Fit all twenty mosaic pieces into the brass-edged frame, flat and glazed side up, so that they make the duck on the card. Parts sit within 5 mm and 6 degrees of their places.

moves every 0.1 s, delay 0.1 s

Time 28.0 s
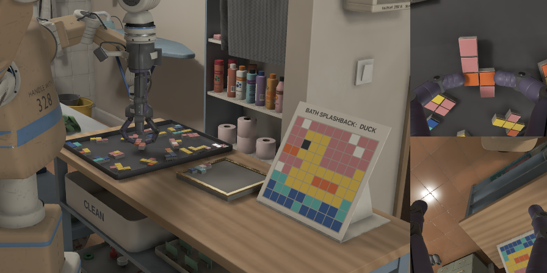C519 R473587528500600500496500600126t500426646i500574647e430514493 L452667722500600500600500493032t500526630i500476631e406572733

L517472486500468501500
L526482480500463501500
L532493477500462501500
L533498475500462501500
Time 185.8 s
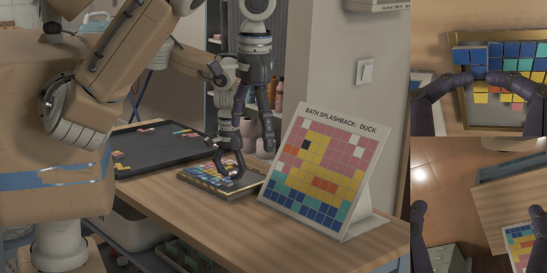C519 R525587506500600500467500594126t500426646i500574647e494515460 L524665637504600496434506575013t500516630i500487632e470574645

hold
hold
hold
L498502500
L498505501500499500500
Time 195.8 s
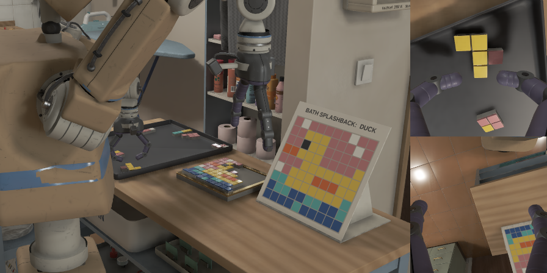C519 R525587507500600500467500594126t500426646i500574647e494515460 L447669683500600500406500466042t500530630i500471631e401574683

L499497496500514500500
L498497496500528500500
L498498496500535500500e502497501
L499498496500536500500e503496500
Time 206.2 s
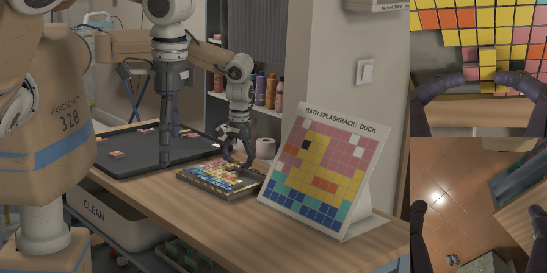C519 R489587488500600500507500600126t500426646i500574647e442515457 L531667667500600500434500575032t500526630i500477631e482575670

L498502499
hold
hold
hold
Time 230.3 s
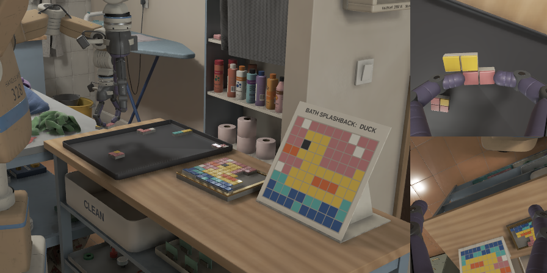C519 R458587565500600500478500598126t500426646i500574647e421515523 L424658741500600500547500588032t500525630i500476631e375569752

L523498491500463500500e527497488
L523498491500463500500e526494488
L524498491500463500500
L523498492500464500500
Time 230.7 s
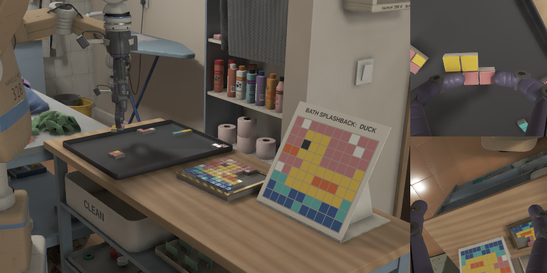C519 R458587565500600500478500598126t500426646i500574647e421515523 L435658737500600500493500600032t500525630i500476631e385567747

L523498491500463499500
L523498491501464499500e523499484
L523498491501465499500e524497482
L519496493500477500500
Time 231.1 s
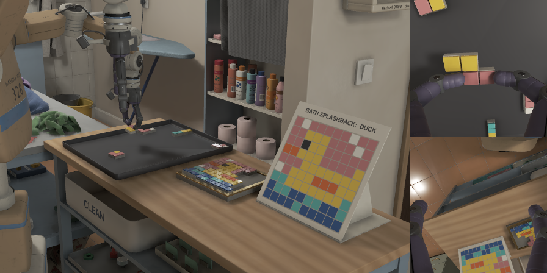C519 R458587565500600500478500598126t500426646i500574647e421515523 L445658734500600500441500581032t500525630i500476631e395568741

L515496494500489500500
L508496496
L503495497500500499500
L500496498
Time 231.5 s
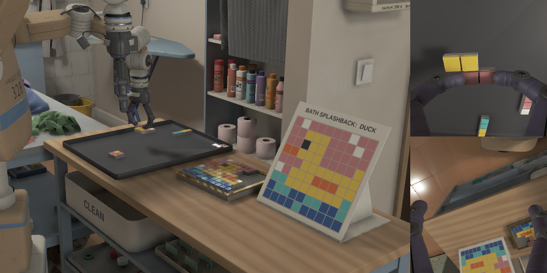C519 R458587565500600500478500598126t500426646i500574647e422514522 L451657732500600500429500570032t500525630i500476631e402567736

hold
L499498500
hold
B500500499
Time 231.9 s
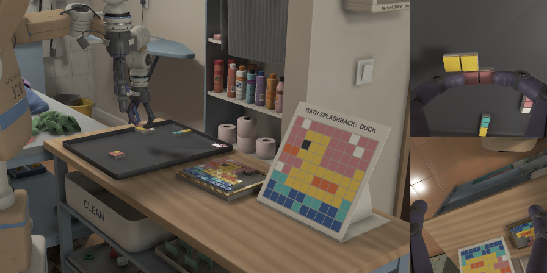C519 R458587565500600500478500598126t500426646i500574647e421514522 L452657732500600500429500571032t500525630i500476631e402567736

B504497492
B510491479
B517484465
B523478452
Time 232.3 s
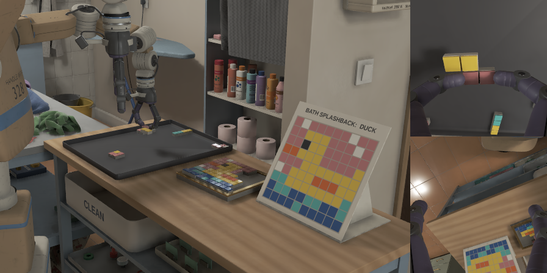C519 R458587560500600499483501598126t500426646i500574647e421514519 L460657726501600500433501574032t500525630i500476631e408567733

B527474442
B530470435
B532468430
B533468428
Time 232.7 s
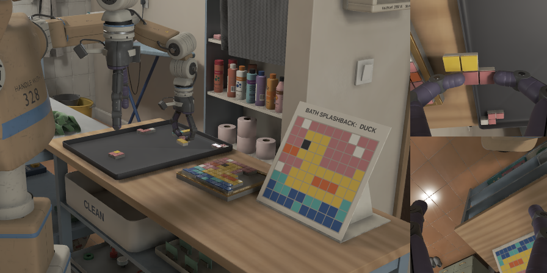C519 R462587532500600500501500600126t500426646i500574647e418514501 L494657696500600500447500585032t500525630i500476631e441567715

B531470433
B528473442
B524477451
B517484464
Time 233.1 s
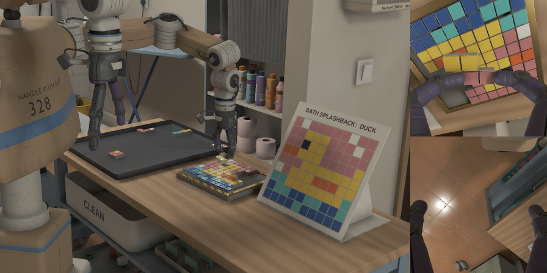C519 R460587504500600500520500598126t500426646i500574647e409514482 L523657658500600500465500594032t500525630i500476631e476567686

B510491478
hold
hold
hold
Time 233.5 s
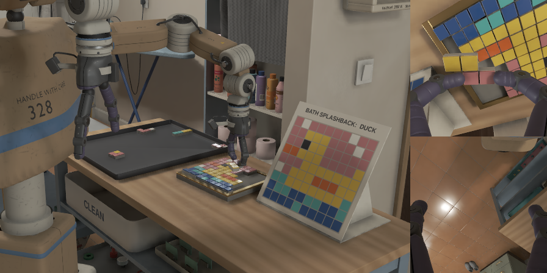C519 R457587496500600500526500597126t500426646i500574647e405514475 L529656647500600500470500595032t500525630i500476631e487567674

hold
hold
hold
hold
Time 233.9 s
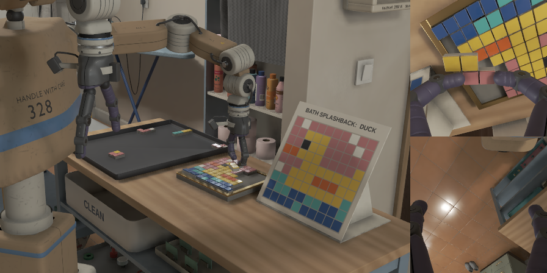C519 R458587496500600500526500597126t500426646i500574647e406514475 L529657647500600500470500595032t500525630i500476631e487567674

hold
hold
hold
L504503511500488500500
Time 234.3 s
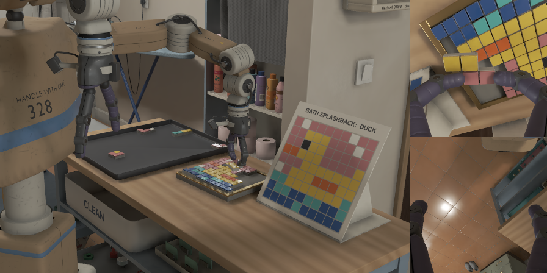C519 R458587496500600500526500597126t500426646i500574647e406514475 L529657647500600500470500595032t500525630i500476631e487567674

L509508522500476500500
L508514520499474500500
L505518513499477499500
L502516506500486499500
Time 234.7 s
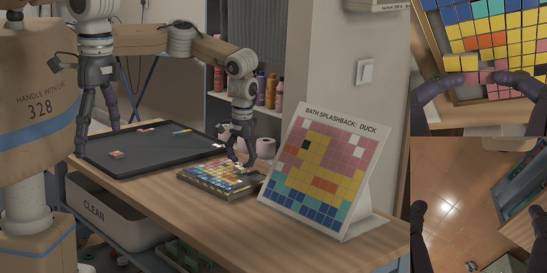C519 R458587497500600500526500597126t500426646i500574647e406514475 L532662654500600499442501581032t500525630i500476631e487571675

L499510502500494499500
hold
hold
L499498499
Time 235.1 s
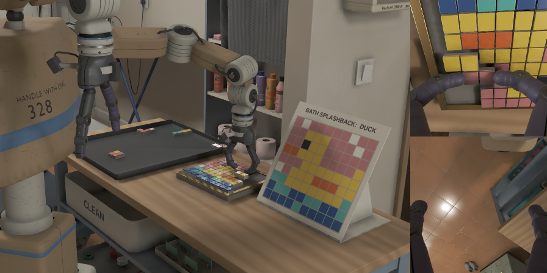C519 R458587496500600500526500597126t500426646i500574647e406514475 L533666655501600499434501575032t500525630i500476631e486575675

hold
L499500500
L499505500501500500500
L498509499
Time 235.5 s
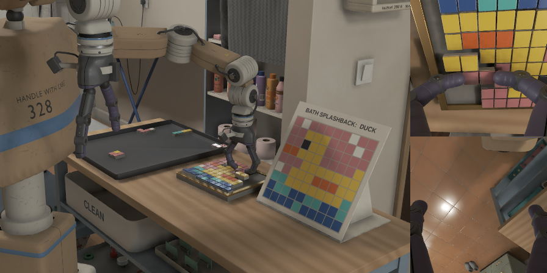C519 R458587496500600500526500597126t500426646i500574647e406514475 L533667655501600499434501575032t500525630i500476631e486575674

L497506499
hold
L497498500
L497498500500499500500
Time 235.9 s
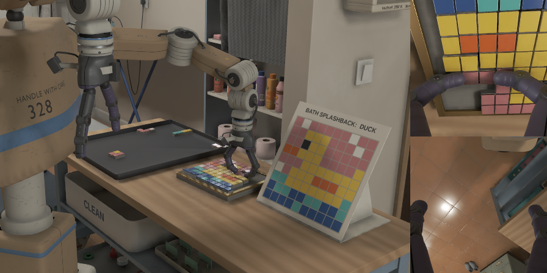C519 R458587496500600500526500597126t500426646i500574647e406514475 L533669655501600500434501575032t500525630i500476631e487577674

hold
hold
Lt500497499i500505498
Lt500500501i500501500
Lt500502500i500498500
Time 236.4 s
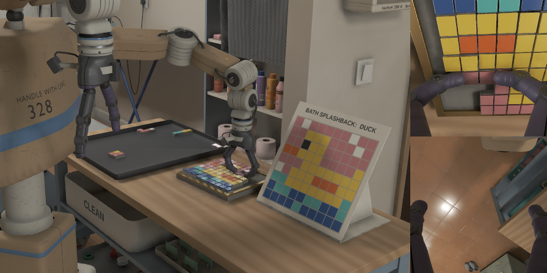C519 R458587496500600500526500597126t500426646i500574647e406514475 L533669655501600500434501575032t500525630i500476631e487577674

Lt500505500i500495500
hold
Lt500502500
hold
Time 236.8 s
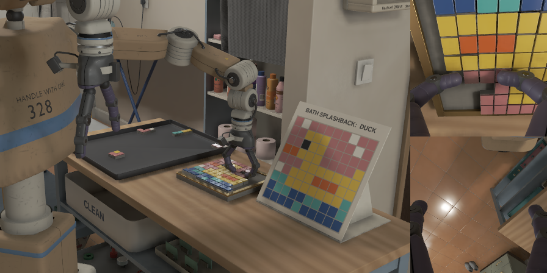C519 R458587496500600500526500597126t500426646i500574647e406514475 L533669655501600500434501575041t500530630i500472631e487576674

hold
L498497500
L498493500
L499486500
L499478499
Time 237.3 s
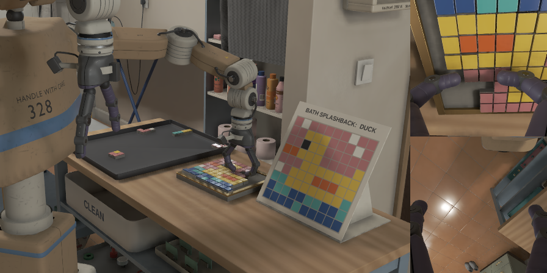C519 R458587496500600500526500597126t500426646i500574647e406514475 L532668655501600500434501575041t500529631i500471631e487576674

L498472499e501481500
L498468500e501477497
Re502501502 L499474500501500501500e501483495
L498488500
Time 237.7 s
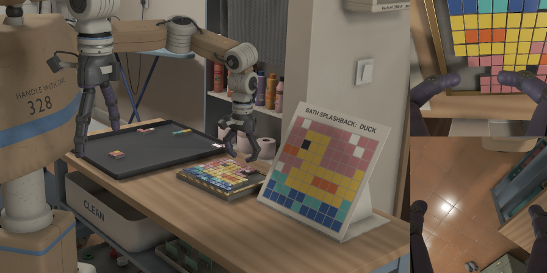C519 R458586497500600500526500597126t500426646i500574647e406513474 L533655655501600500434501575041t500529631i500471631e486568676

hold
hold
hold
Lt500501502i500498502
Lt500510510i500489510
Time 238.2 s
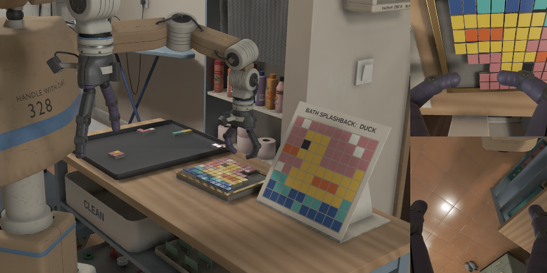C519 R458587497500600500526500597126t500426646i500574647e406514475 L533655655500600500434500575041t500529631i500471631e486566675

Lt500527516i500472516
Lt500534513i500466513
Lt500529506i500471506
Lt500518500i500480500
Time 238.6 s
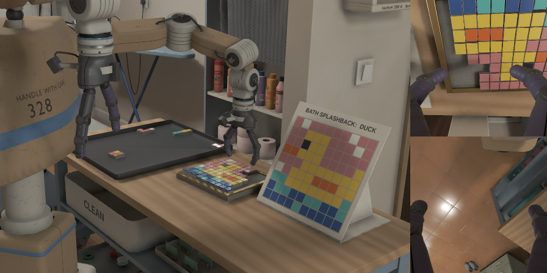C519 R458587496500600500526500597126t500426646i500574647e406514475 L533655655500600500434500575092t500554646i500446646e486566675

Lt500510499
hold
hold
L498496500t500489500i500512500
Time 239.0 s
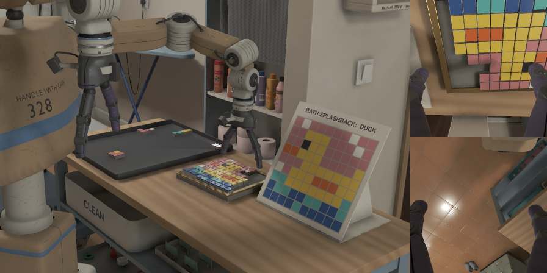C519 R458587496500600500526500597126t500426646i500574647e406514475 L533655655500600500434500575126t500574646i500426646e486566675

L498492500500501500500t500488500
L498488501500508500500t500489499i500511500
L497484503500516500500t500493499i500511499e498485501
L496482508500525500500t500494500i500511500e496483504
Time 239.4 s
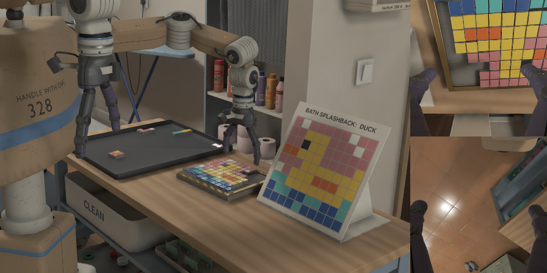C519 R458587496500600500526500597126t500426646i500574647e406514475 L532652655500600500438500578108t500562646i500438647e486565676

L494482513500533500500t500495500i500512500e494485508
L492488518500537500500t500495500i500512500e493489511
L491495521500537500500t500493500i500512500e493494512
L491499522500536501500t500492500i500512500e494499511
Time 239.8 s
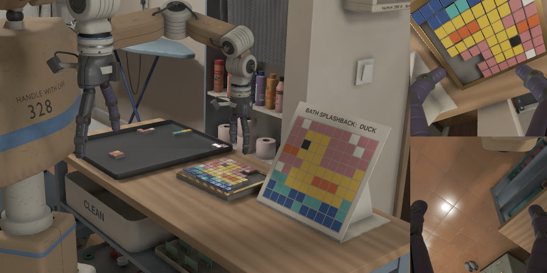C519 R458587496500600500526500597126t500426646i500574647e406514475 L531646661501600500480500598087t500555646i500451647e483558680

L491501521501537500500t500492500i500512500e493499512
L491502519501534500500t500492500i500512500
L492502516500528500500t500492500i500512500
L495501509500516500500t500492500i500512500
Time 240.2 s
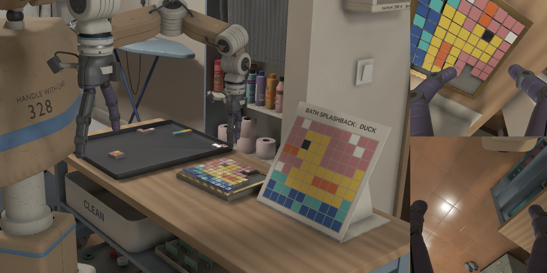C519 R458587497500600500526500597126t500426646i500574647e406514475 L527647670500600500533500594063t500545646i500466647e479557687

Lt500489500i500505500
Lt500488500i500505500
Lt500488500i500503500
Lt500499500
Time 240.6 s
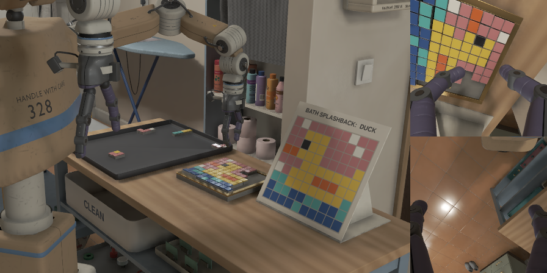C519 R458587497500600500526500597126t500426646i500574647e406514475 L526647673500600500546500589041t500533646i500475647e478557688

Lt500496499i500509498
Lt500495500i500501500
Lt500495499i500503499 B496504504
Lt500497500i500497501 B489511510
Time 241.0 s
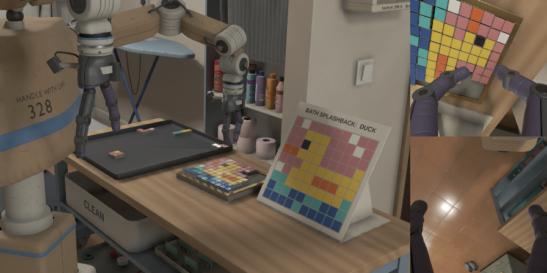C519 R458587497500600500526500597126t500426646i500574647e406514475 L526647673500600500546500589028t500526646i500481646e478557688

B482519517
B475525524
B470530530
B466535534
